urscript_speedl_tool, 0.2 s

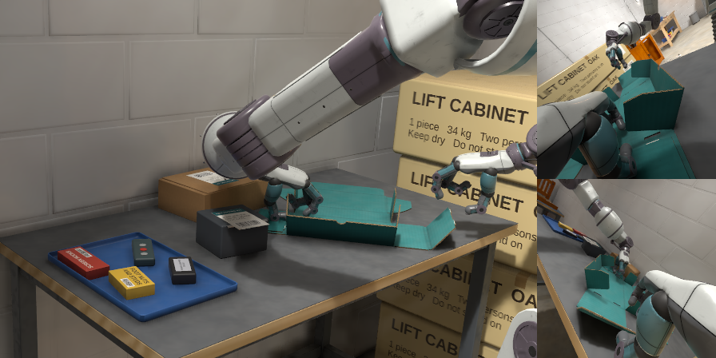R 471 483 1577, -31 94 16, -90 -35 27, 35, tips 23 20 140, 23 96 141, 8 54 93. L 105 560 1627, 25 96 13, -96 26 -9, 16, tips 23 -32 132, 25 -84 136, 9 -54 93. Base. Camera 571, 2 27 96, 100 -6 0

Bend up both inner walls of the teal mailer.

speedl(in_tool([0.000, 0.000, 0.000, -0.02, -0.01, 0.00]), a=5) # right
rq_move(180) # right
set_thumb([0.000, 0.000, 0.000]) # right
set_index([0.000, 0.000, 0.000]) # right
set_middle([0.000, 0.000, 0.000]) # right
speedl(in_tool([0.012, -0.031, 0.007, 0.00, 0.00, 0.00]), a=5) # left
rq_move(218) # left
set_thumb([0.000, 0.000, 0.000]) # left
set_index([0.000, 0.000, 0.000]) # left
set_middle([0.000, 0.000, 0.000]) # left
set_base([0.000, 0.000, 0.00])
